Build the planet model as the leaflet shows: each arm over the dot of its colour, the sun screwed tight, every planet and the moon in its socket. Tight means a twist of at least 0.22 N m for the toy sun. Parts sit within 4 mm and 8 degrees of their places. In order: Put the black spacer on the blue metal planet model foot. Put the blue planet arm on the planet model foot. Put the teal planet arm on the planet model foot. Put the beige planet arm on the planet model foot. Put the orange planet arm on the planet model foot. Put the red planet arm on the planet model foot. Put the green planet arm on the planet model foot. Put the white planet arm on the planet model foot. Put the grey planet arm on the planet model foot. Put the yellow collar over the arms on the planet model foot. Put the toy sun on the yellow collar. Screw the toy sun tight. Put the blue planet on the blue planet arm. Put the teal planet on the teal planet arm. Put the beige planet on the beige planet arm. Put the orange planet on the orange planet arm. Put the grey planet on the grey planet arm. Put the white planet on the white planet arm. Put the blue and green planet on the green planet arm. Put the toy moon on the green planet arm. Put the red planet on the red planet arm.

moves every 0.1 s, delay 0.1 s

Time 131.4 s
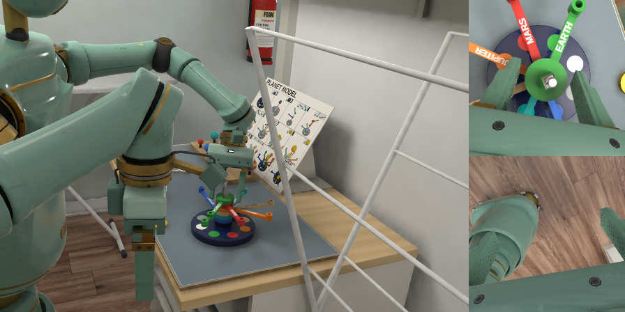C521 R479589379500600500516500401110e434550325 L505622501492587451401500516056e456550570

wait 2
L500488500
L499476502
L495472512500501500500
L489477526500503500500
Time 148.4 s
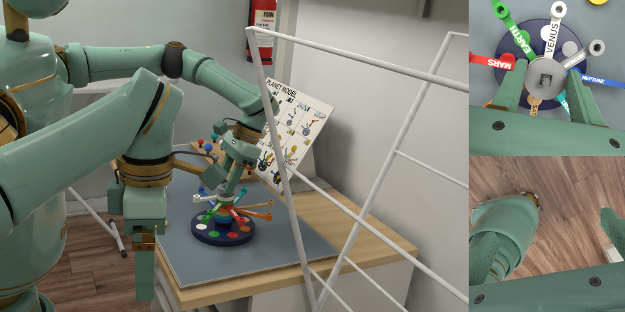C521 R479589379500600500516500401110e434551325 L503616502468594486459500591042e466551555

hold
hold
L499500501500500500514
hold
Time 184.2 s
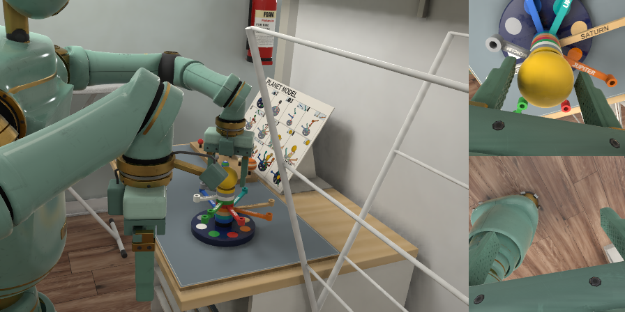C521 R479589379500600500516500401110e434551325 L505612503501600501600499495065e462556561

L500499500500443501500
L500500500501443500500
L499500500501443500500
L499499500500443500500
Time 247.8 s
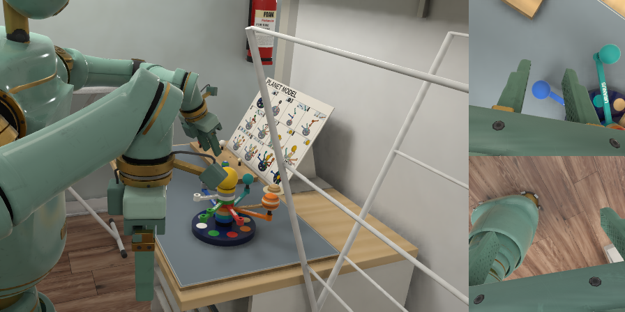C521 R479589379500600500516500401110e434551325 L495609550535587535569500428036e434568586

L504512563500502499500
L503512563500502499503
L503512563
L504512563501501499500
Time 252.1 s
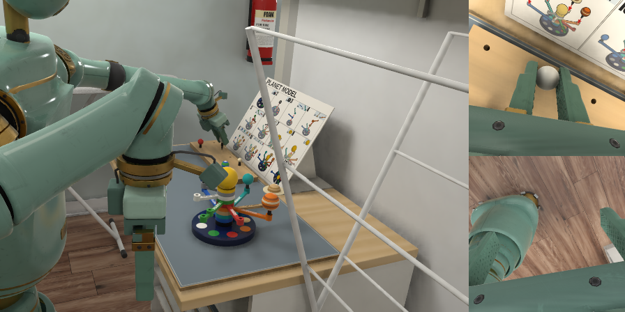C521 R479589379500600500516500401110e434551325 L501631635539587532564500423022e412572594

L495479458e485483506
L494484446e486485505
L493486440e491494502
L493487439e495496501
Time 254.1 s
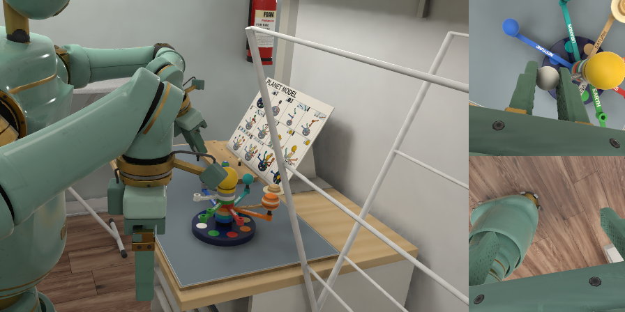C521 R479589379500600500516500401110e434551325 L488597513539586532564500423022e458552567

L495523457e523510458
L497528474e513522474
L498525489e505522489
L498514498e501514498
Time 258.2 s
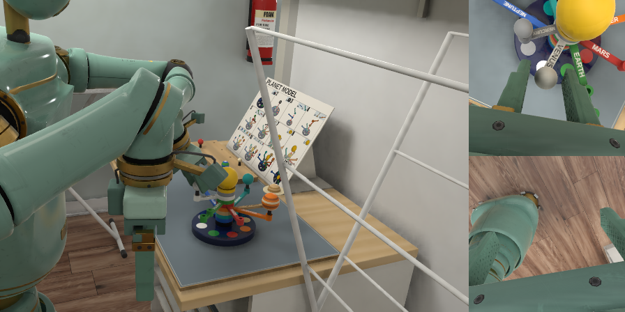C521 R479589379500600500516500401110e434551325 L490611497539587532564500423036e467561552

L504464528500500500503
L507482544e476501540
L509505554e468527545
L510517558e461537545
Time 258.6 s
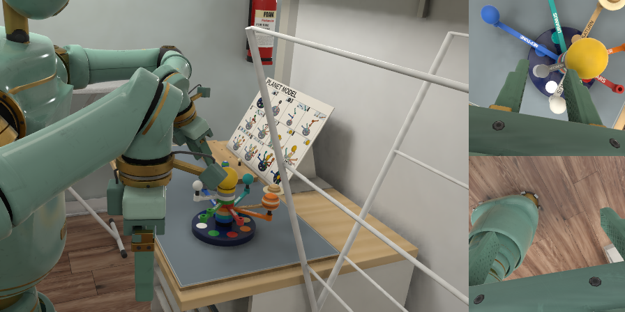C521 R479589379500600500516500401110e434551325 L492601512539587531563500423039e461554563

L509519559
L509520558
L509520558500500499503
L510520559
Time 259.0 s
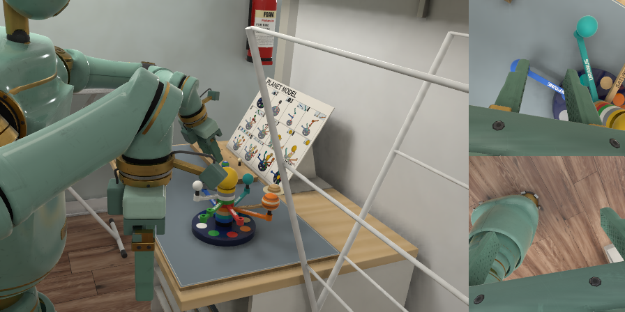C521 R479589379500600500516500401110e434551325 L497610538538587532564500423039e443569581

L510520559
L510520559
L509519558500500499503
L509519557
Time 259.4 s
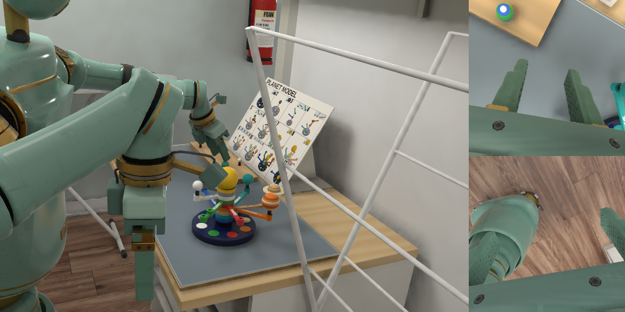C521 R479589379500600500516500401110e434551325 L501618564538587532564500423045e425573590

L509518553
L507514541
L504509527
L502505513
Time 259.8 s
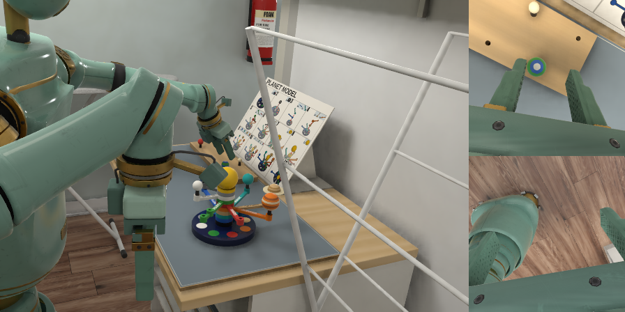C521 R479589379500600500516500401110e434551325 L505625584538587532564500423045e417573593

L501501504
hold
hold
L498511500501500500500
L498522501
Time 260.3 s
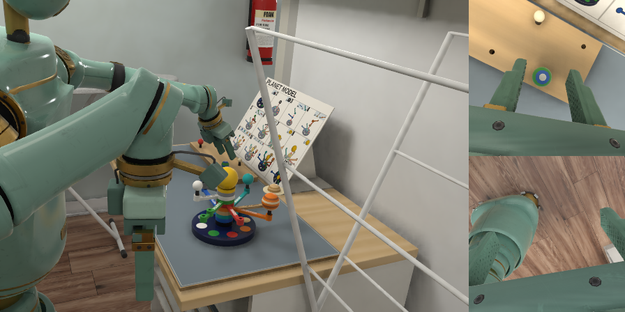C521 R479589379500600500516500401110e434551325 L505626586539587532564500423045e416573593

L499524501
L499520500
L499513499
hold
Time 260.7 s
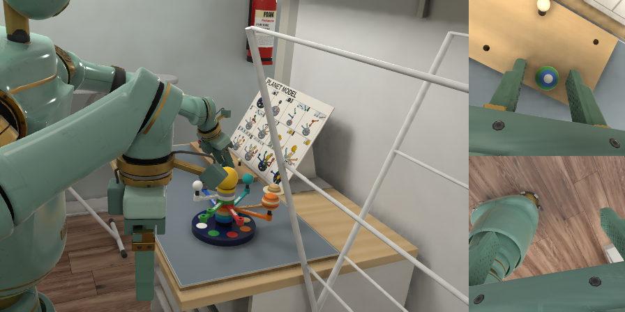C521 R479589379500600500516500401110e434551325 L505635587538587532564501423045e416576592

L499500500
hold
hold
hold
L500499500500500500460
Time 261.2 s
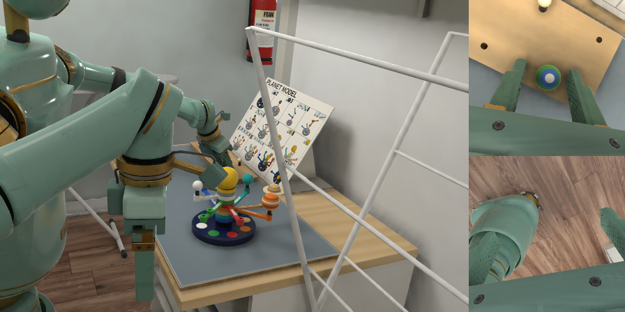C521 R479589379500600500516500401110e434551325 L505637586538586532564500423045e416577592

L500499500500500500460
L500500500500500500460
L499500500500500500490
L499500500500500500490
L499500500500500500490
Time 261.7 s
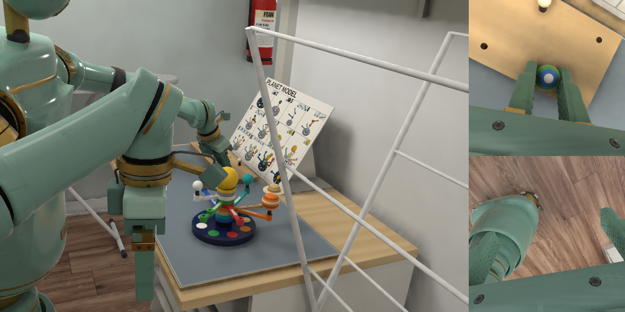C521 R479589379500600500516500401110e434551325 L505637586538586532564500423023e416577592

hold
hold
L500500500
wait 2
L500494500
L500487500500500499500
L500476499
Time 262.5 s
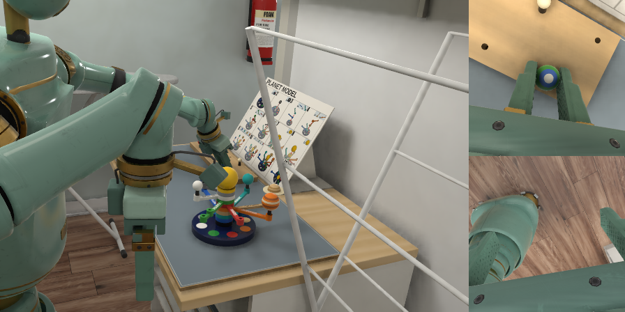C521 R479589379500600500516500401110e434551325 L505635586539586532564500423023e416576592

L499467494
L498468478
L496474461
L495478449500500501500
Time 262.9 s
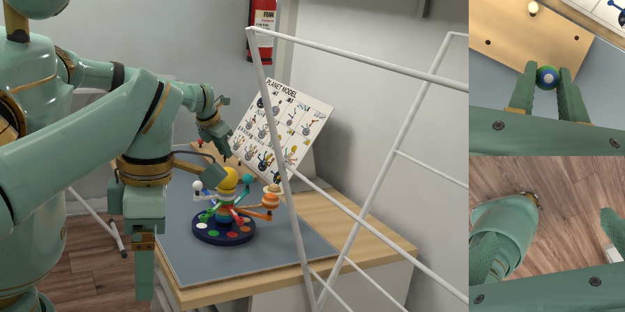C521 R479589379500600500516500401110e434551325 L504622580540586532564500423023e416573593

L495480444
L495480442e532499488
L494480442
L494480442
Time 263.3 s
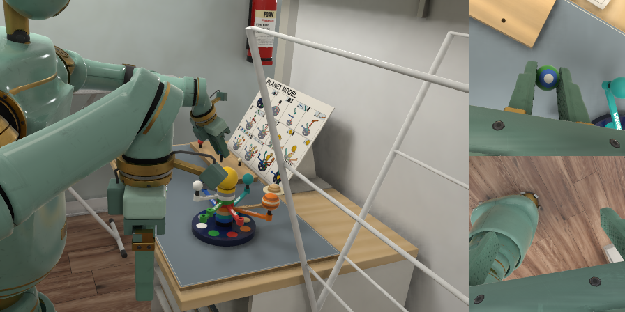C521 R479589379500600500516500401110e434551325 L502613556539586532564500423023e427573589

L494480441
L494480441
L494480441
L494480441500500501500
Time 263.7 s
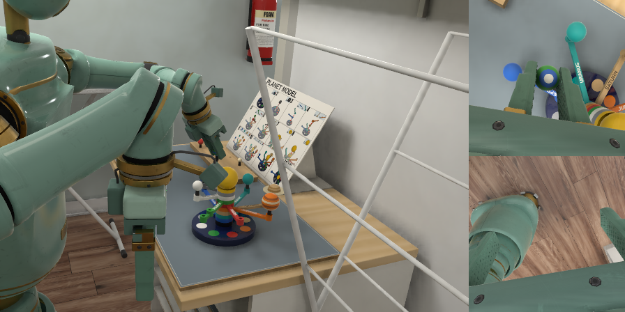C521 R479589379500600500516500401110e434551325 L499605530540586532564499423023e445569579

L494480442
L494479442
L493481441
L493489442e525477446
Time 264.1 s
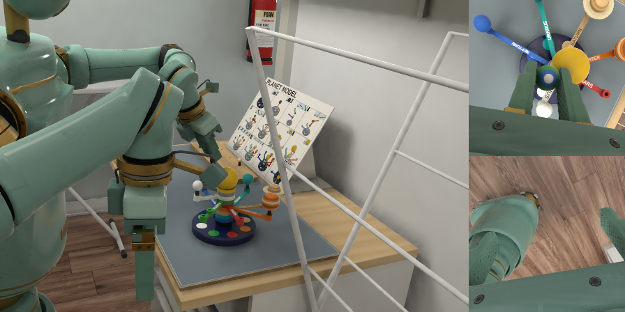C521 R479589379500600500516500401110e434551325 L496596505539586532564500423023e462553561

L494500444e520489448
L496521457e514510460
L496538472e509530474
L498537487e505533488
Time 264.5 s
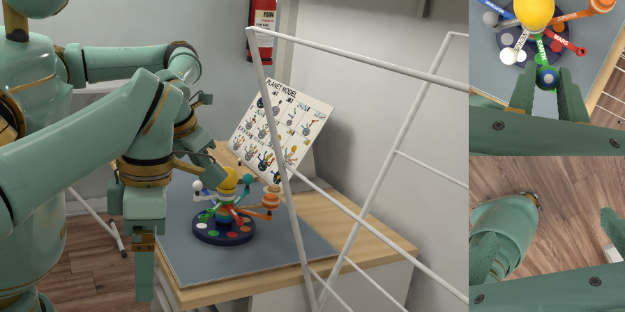C521 R479589379500600500516500401110e434551325 L494600483539586533564501423023e471547539

L499527496e501526497
L499514500
hold
hold
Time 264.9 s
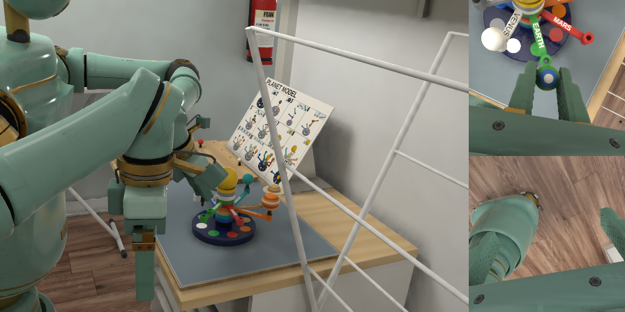C521 R479589379500600500516500401110e434551325 L494610481539586532564500423023e472558535

hold
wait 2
L501500501
L503501503
L504501504
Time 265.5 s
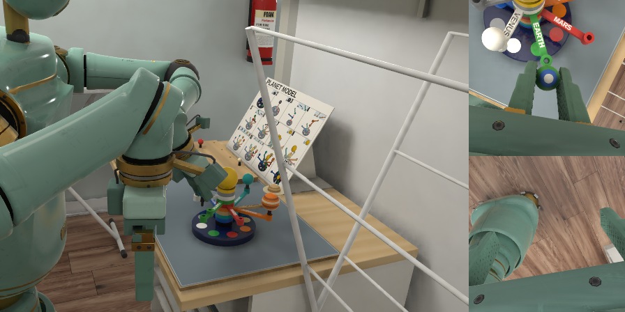C521 R479589379500600500516500401110e434551325 L494610481539586532564500423023e472558536

L504501503
L503501503
L503501503
L504501504
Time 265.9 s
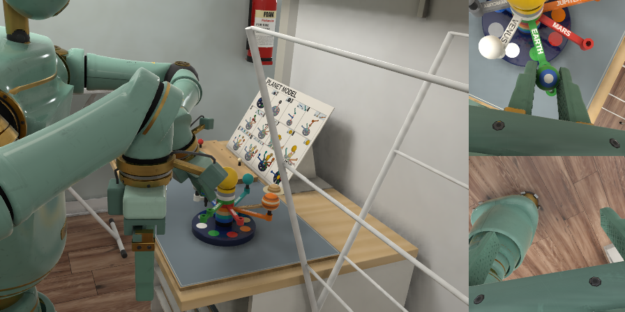C521 R479589379500600500516500401110e434551325 L496611483539587532564500423023e472560537

L504501504
L504501503
L503502502
L501504501
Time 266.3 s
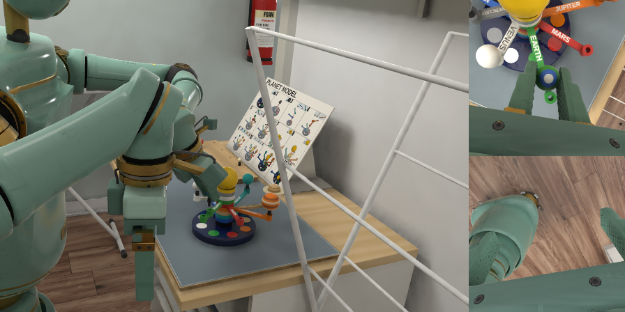C521 R479589379500600500516500401110e434551325 L498612484539587532564500423023e471561539

L500505501
L500505501
L500505500
L500505500
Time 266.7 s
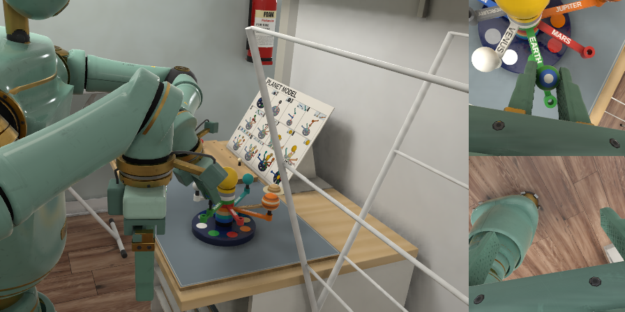C521 R479589379500600500516500401110e434551325 L498614485539586532564500423023e471563539

L500505500
L500505500
L500505500
L500505500
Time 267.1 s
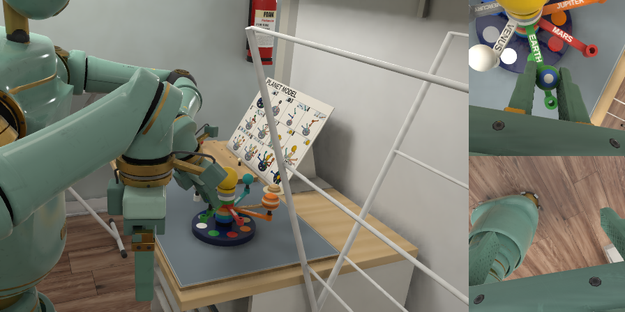C521 R479589379500600500516500401110e434551325 L498616485539587532564500423023e471565539

hold
L500500500
hold
hold
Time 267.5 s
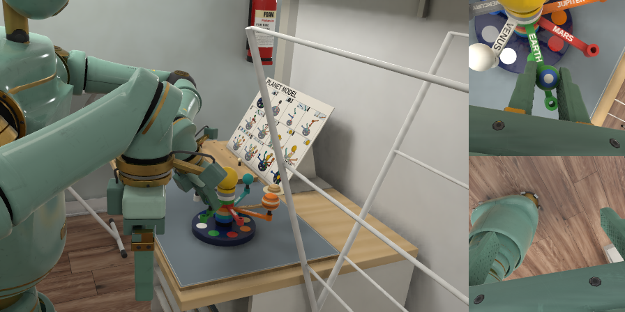C521 R479589379500600500516500401110e434551325 L498617484539586532564500423023e471566539

hold
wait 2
L500500501500500500514
hold
hold
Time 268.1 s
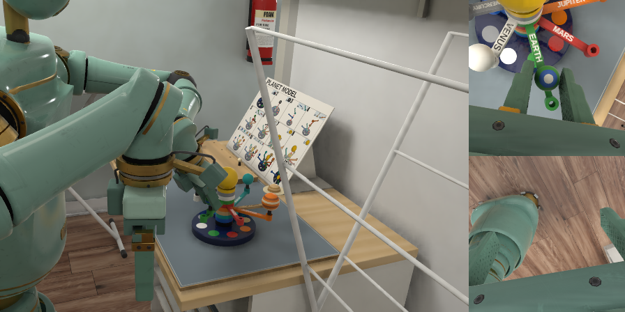C521 R479589379500600500516500401110e434551325 L499617485539586532564500423036e471566539

L499499500
hold
hold
L500489500
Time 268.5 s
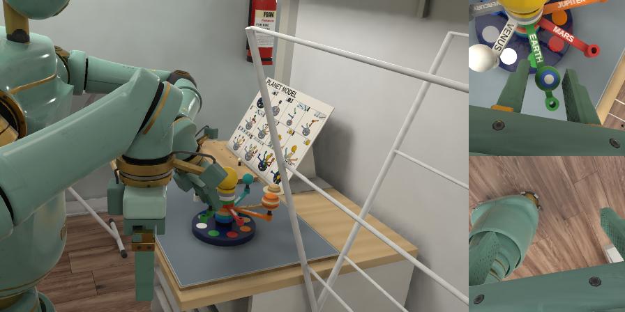C521 R479589379500600500516500401110e434551325 L498617485539586532564500423037e471566539

L500475501
L500461505
L501453513
L504460531e490474528
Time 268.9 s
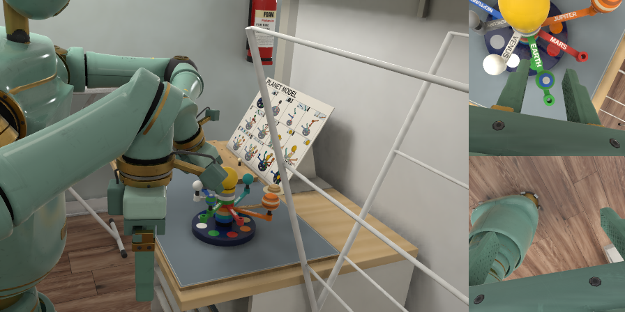C521 R479589379500600500516500401110e434551325 L499604486539586532563500423037e471557540

L507475547e483494543
L508494557e478512549
L508508560e473525549
L508514560e469531546
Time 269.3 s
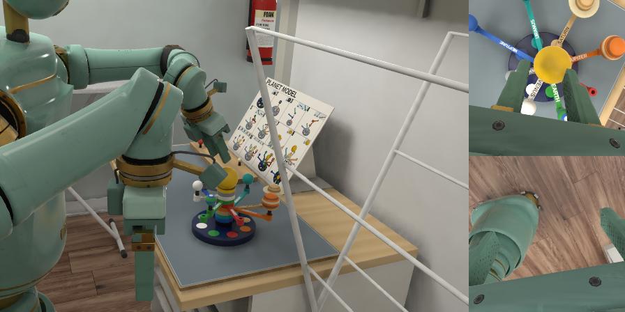C521 R479589379500600500516500401110e434551325 L502596507539587531563500423037e465552557

L508514559e466531540
L508514559
L508514559
L508515560
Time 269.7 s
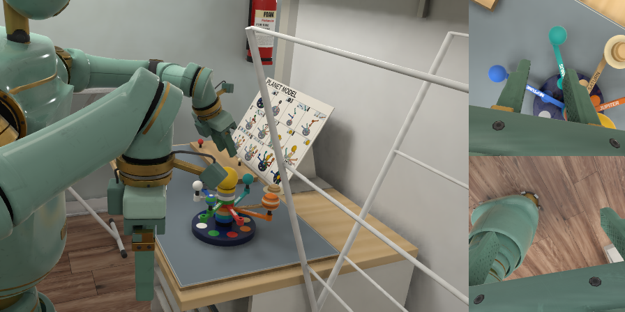C521 R479589379500600500516500401110e434551325 L506603533538587532564500423037e450566575

L508515559
L508515559
L509514559500500499500
L509514559
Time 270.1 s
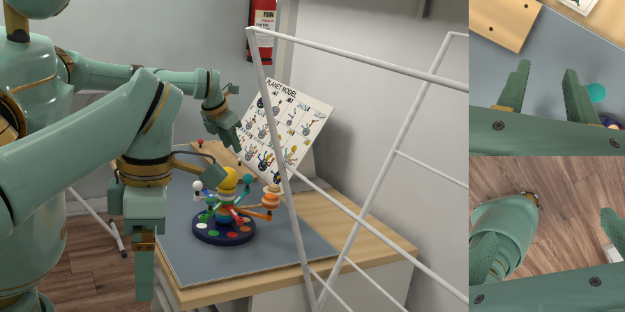C521 R479589379500600500516500401110e434551325 L509609560538587532564501423037e434573585

L508514558500500499497
L508514559
L508515558
L508520553
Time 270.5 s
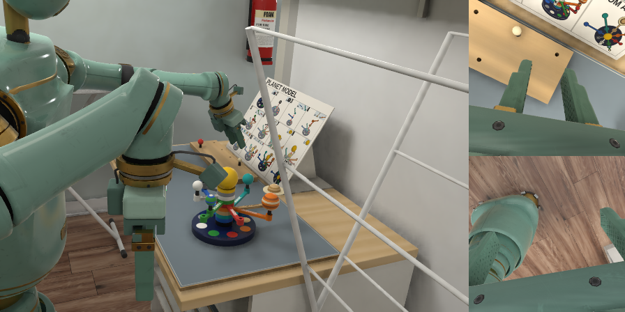C521 R479589379500600500516500401110e434551325 L513616586538587532564501423034e424573590

L507525544
L504526528
L502523511
L500514501
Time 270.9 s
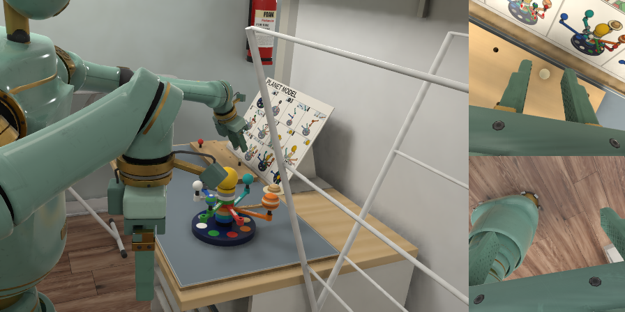C521 R479589379500600500516500401110e434551325 L515626602538587532564501423034e422576590

hold
hold
hold
L502509499
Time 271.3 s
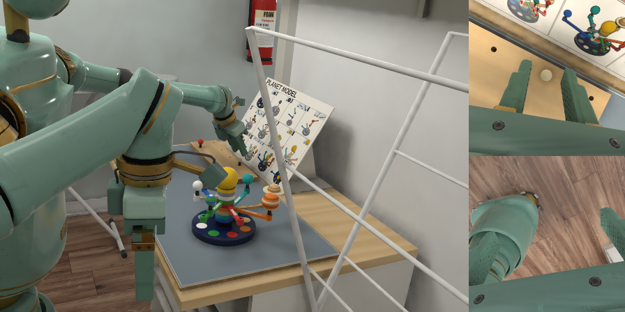C521 R479589379500600500516500401110e434551325 L515629602538587532564500423034e422577590

L503519499
L502521500
L500518500
L499511499
